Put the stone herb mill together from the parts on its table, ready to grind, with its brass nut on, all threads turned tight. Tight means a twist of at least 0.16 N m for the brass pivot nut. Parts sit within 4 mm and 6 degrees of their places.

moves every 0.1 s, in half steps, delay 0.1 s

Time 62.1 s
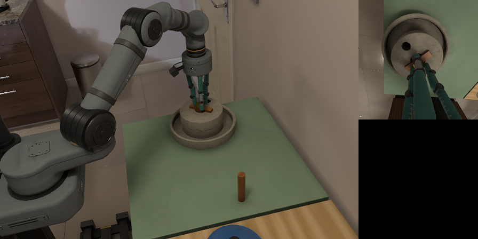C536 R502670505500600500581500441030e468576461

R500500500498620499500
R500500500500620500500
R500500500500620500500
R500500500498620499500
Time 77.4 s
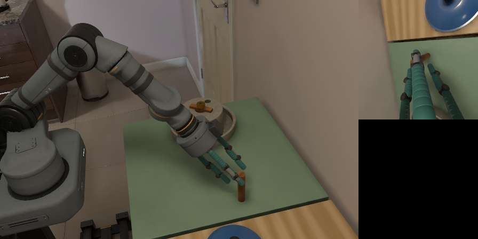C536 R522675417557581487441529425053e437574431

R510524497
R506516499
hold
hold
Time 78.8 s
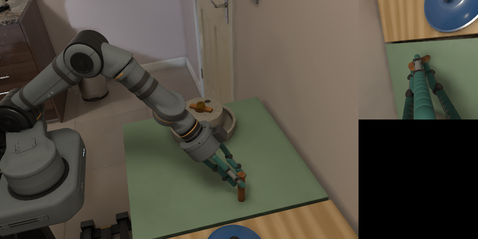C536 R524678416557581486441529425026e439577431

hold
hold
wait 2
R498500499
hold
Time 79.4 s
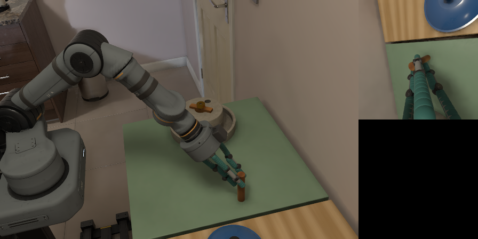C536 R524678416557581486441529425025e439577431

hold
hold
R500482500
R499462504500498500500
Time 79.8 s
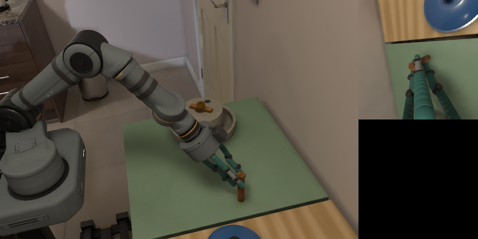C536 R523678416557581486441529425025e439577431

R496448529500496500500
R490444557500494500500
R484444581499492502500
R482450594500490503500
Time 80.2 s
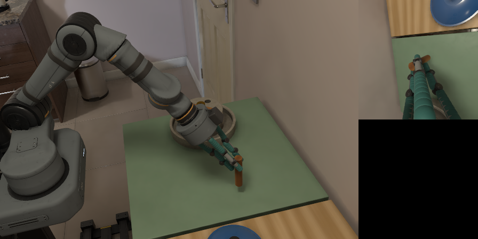C536 R522666424558581488443529423025e436568434

R482458601500490503500
R482464604502490501500e481468546
R481466606500490500500e479472542
R481466606500490500500
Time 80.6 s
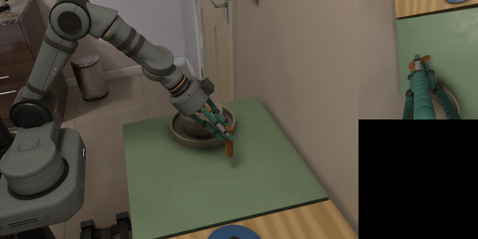C536 R518656446558581492449529419025e432559444

R481470606502490501500
R481472606502490501500
R481476608500488500500
R481476608501488498500
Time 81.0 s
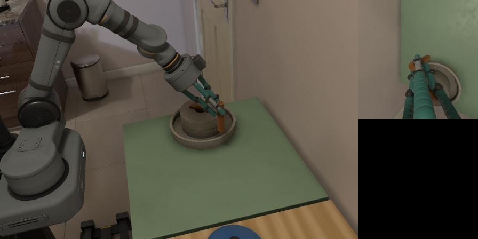C536 R514650469558581496455529416025e427555453

R481480608501490498500
R481484608501490498500
R482490611500490500500
R482494611501490498500
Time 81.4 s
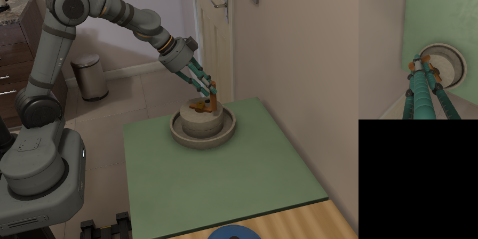C536 R510646493559581501461529412025e425557462

R482506604501490498500
R483518592501490498500
R488530563503492500500
R494534535503494500500
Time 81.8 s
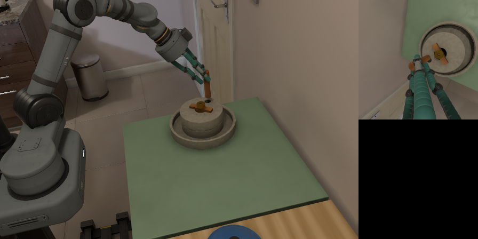C536 R506649515559581504467529410025e425564474

R499522514
R500508503
hold
hold
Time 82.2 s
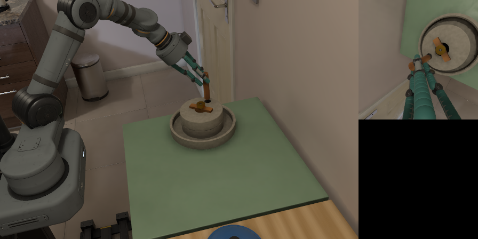C536 R506652517559581506469530410025e426565476

hold
hold
R501504498
R501510498
R500512500
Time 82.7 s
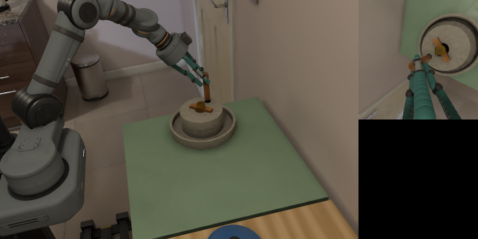C536 R506653517559581506469530410025e426565476

R500512500
R500510500
R500510500
R498512499
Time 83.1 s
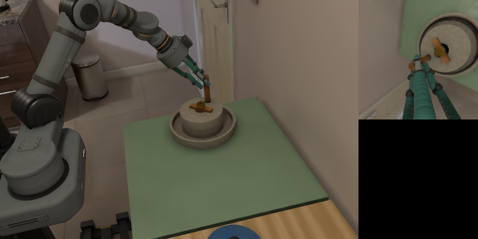C536 R506655517559581506469530410025e426566476

R498512499
R500510500
R500510500
R500512500
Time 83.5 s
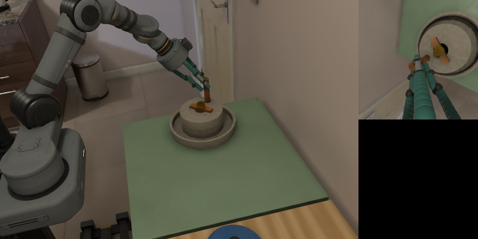C536 R506658517559581506469530410025e427568477

R500512500
R500510500
R500510500
R500512500
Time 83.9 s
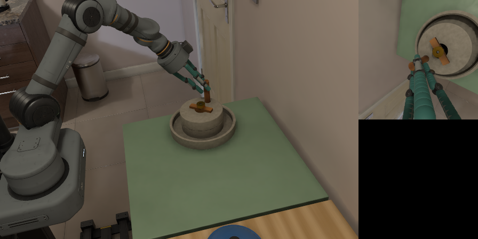C536 R506660517559581506469530410025e427569477

R500512500
R500512500
R500508500
R500508500
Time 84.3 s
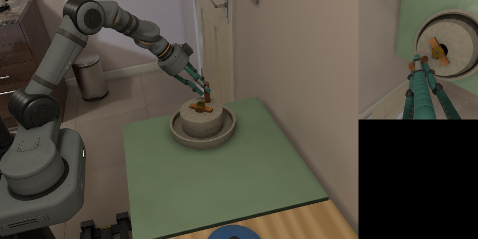C536 R506662517559581506469530410025e427570478

R500500500
hold
hold
hold
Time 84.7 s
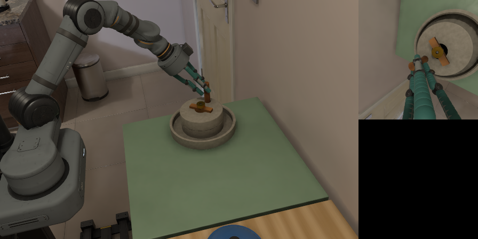C536 R506662517559581506469530410025e427570478

hold
hold
R500500500500500500521
hold
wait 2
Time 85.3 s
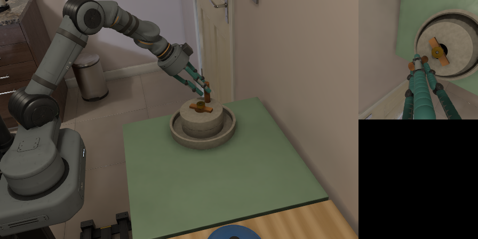C536 R506662517559581506469530410031e427570478

hold
hold
hold
hold
R494484498
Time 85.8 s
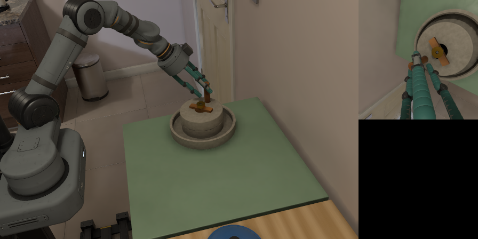C536 R506662517559581506469530410046e427570478

R487464498500500500540
R478442499500500500540
R475428496500500500540
R472418497500500500539
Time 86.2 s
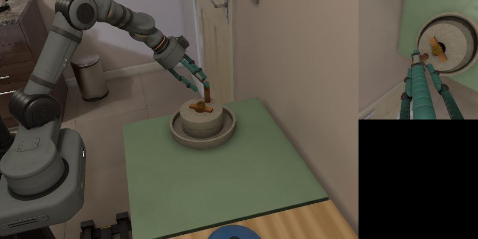C536 R502651517559580507469530410058e422563474

R472418497
R474426498
R480438497
R484454498
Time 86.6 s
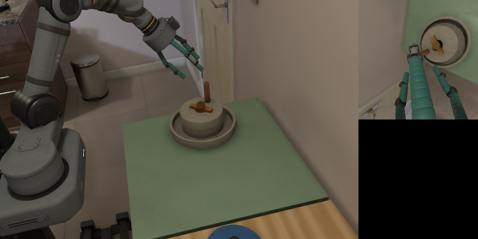C536 R497636516559580507469530410089e417557470

R488470499
R496484499
hold
hold
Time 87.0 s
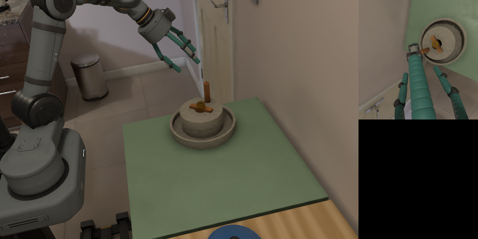C536 R495630516559581507469530410090e414555468

hold
hold
hold
hold
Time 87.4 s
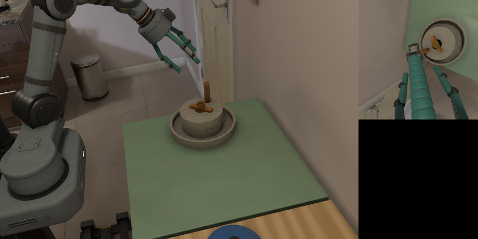C536 R495630516559581506469530410090e415555468

hold
hold
hold
hold
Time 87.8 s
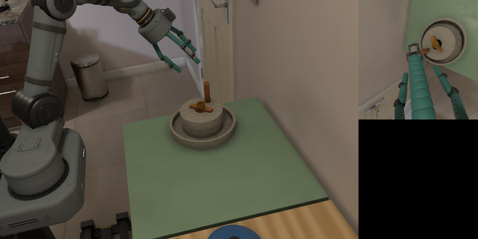C536 R495631516559581506469530410090e415555468

done
